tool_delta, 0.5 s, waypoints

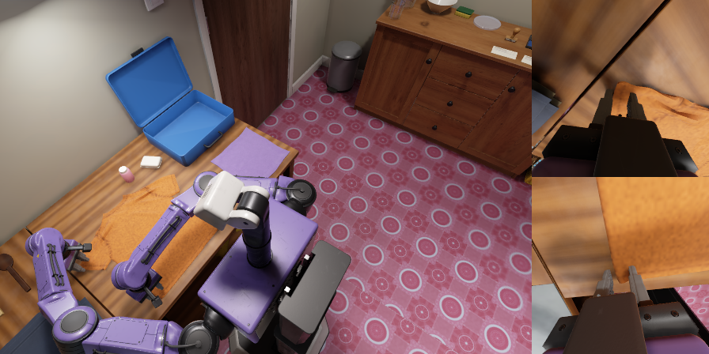R -412 1053 238, 0 100 0, 53 0 85, 30. L -700 1054 334, 0 100 -1, 5 1 100, 28. Base. Camera 1085, -3 83 55, 100 3 0

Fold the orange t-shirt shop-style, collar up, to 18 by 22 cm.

R499500518500500499500 L500500519500500499500 B500500500
